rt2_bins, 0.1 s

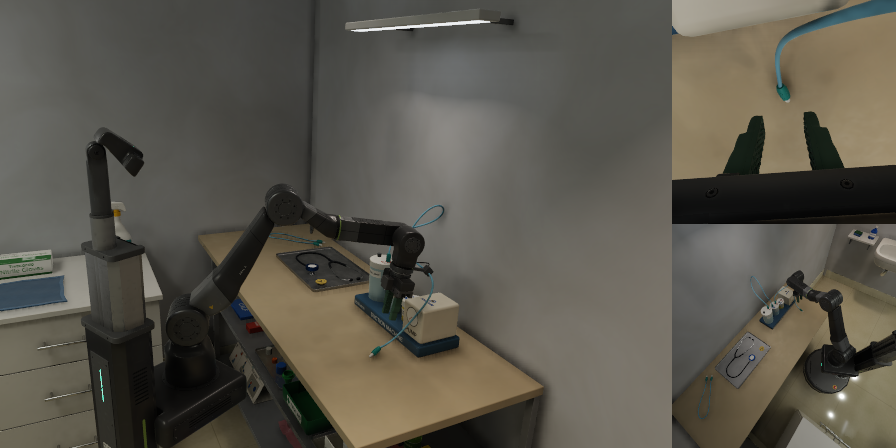R 437 -445 140, -14 12 -98, -53 -85 -2, 34. Base. Camera -789 -1113 833, 78 56 -29, 59 -81 4

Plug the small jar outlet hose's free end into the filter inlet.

0 128 131 122 129 133 140 175 128 128 128
